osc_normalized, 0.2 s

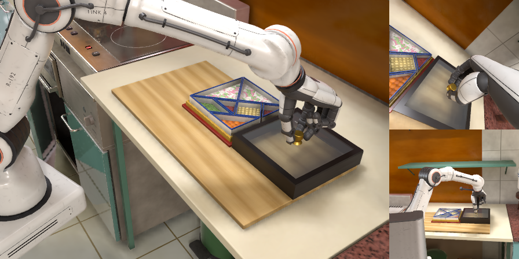R 547 -481 85, 0 0 -100, 95 -31 0, 19, tips 21 45 177, 34 85 178, 9 86 178, -14 57 93, -30 56 85. Base. Camera -262 -807 709, 63 50 -59, 62 -78 1

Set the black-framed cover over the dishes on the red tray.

[0.000, 0.000, 0.000, 0.000, 0.000, 0.000, 0.98, 0.011, 0.128, -0.044, -0.012, -0.061, -0.022, -0.004, -0.062, -0.031, 0.000, 0.000, -0.024, 0.004, -0.001, -0.022, 0.000, 0.000, 0.000]
